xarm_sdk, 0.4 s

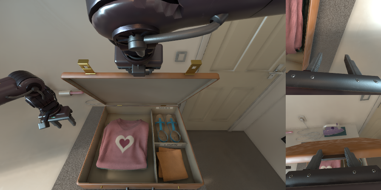R 474 14 534, 70 0 -71, 0 -100 0, 59. L 471 405 216, 9 1 -100, -21 98 -1, 60. Base. Head 0 40. Camera 141 5 705, 76 0 -65, 0 -100 0
right.set_servo_cartesian([473.6, 13.9, 533.6, 180.0, -44.7, -0.2])
right.set_gripper_position(457)
left.set_servo_cartesian([470.5, 404.9, 216.2, -179.6, 5.2, -167.9])
left.set_gripper_position(463)
base.move(0.0, 0.0, 0.0)
head.move(0.1, 40.2)

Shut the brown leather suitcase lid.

right.set_servo_cartesian([437.2, 12.4, 514.0, 179.9, -44.1, 0.1])
right.set_gripper_position(385)
left.set_servo_cartesian([470.0, 404.2, 216.9, -179.6, 5.1, -167.9])
base.move(0.0, 0.1, 0.0)
